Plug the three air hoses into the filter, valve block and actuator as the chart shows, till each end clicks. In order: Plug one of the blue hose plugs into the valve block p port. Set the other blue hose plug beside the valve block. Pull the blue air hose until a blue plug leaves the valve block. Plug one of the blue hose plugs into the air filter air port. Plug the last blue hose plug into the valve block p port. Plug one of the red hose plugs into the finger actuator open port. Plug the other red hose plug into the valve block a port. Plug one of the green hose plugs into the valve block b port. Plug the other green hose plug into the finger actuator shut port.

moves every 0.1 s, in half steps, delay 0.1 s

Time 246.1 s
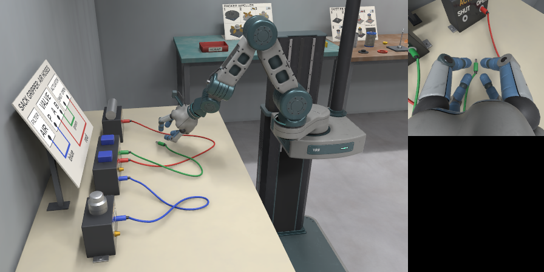C526 R465666596435563543576555534034t500473658i527500657m500527658r473500658e543565562

hold
R502498501500500500500
hold
R499502502
R489508507
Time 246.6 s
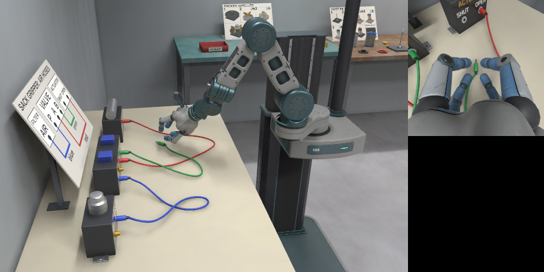C526 R465666596435563543576555534034t500473658i527500657m500527658r473500658e543565562

R477518514
R470532521500502500500e464528508
R467540522e457536509
R480538513501500498500e462528507
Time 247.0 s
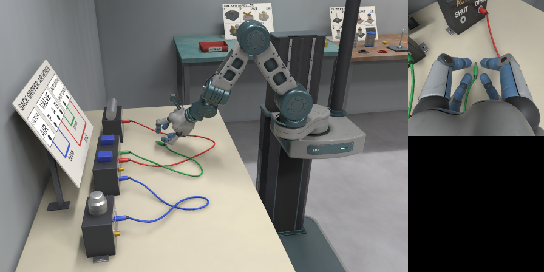C526 R459671600436563544576555533034t500473658i527500657m500527658r473500658e535571564

R490530508
R496520502
R500514500t500505500i495500500m500495500r505500500
R500512500
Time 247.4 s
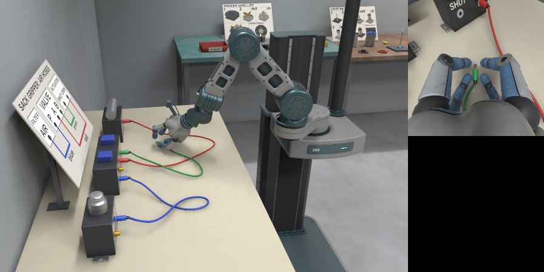C526 R457677601436563544577554534034t500473658i527500657m500527658r473500658e531574564

R500510500t500505500i495500500m500495500r505500500
Rt500506500i495500500m500498500r502500500
Rt500505500i495500500m500501500r499500500
Rt500506500i495500500
